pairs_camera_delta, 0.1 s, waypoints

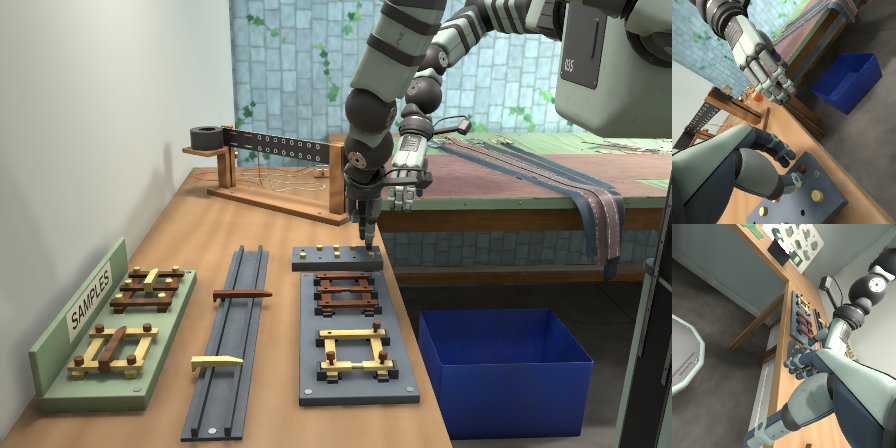R 142 -46 1113, 1 94 34, -38 32 -87, 81, tips 13 -10 103, 18 89 104, 3 90 105, -11 90 102. L 53 20 1008, -1 94 34, 5 34 -94, 16, tips 13 -25 105, 20 -54 105, 6 -54 106, -8 -34 56. Base. Camera 399, 1 -94 -34

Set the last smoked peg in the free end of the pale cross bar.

R: position x=+0 y=+0 z=-1 rotation rx=-0.4 ry=+0.0 rz=+0.0 | L: position x=+0 y=+1 z=+0 rotation rx=+0.4 ry=-0.2 rz=+0.4 grip=-1 thumb thumb_x=+0 thumb_y=+0 thumb_z=+0 index index_x=+0 index_y=+0 index_z=+0 middle middle_x=+0 middle_y=+0 middle_z=+0 ring ring_x=+0 ring_y=+0 ring_z=+0 | base forward=+0 left=+0 turn_left=+0.0
